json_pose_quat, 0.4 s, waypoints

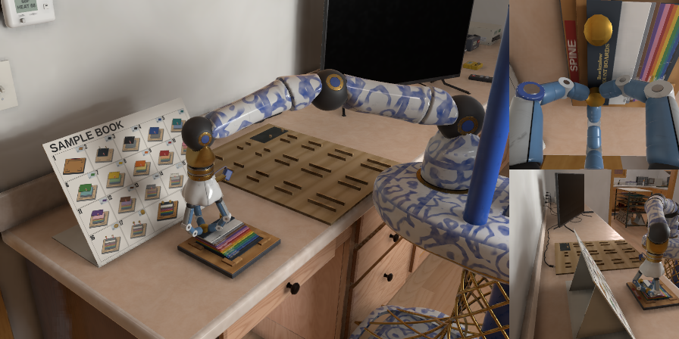R 442 512 806, 0 -1 -100, -88 47 0, 15, tips 0 -15 131, 16 7 132, -13 8 131. Base. Camera -313 1235 1492, 57 -69 -45, -77 -64 1
{"arm": {"position": [0.442, 0.512, 0.806], "rotation": [0.001, 0.516, -0.856, 0.002], "gripper": 0.015, "thumb": [0.000, -0.015, 0.131], "index": [0.016, 0.007, 0.132], "middle": [-0.013, 0.008, 0.131]}, "base": [0.000, 0.000, 0.000]}

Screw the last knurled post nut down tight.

{"arm": {"position": [0.443, 0.513, 0.806], "rotation": [-0.002, 0.100, -0.995, 0.001], "gripper": 0.001, "thumb": [0.000, -0.006, 0.125], "index": [-0.001, 0.000, 0.120], "middle": [0.000, 0.000, 0.122]}}
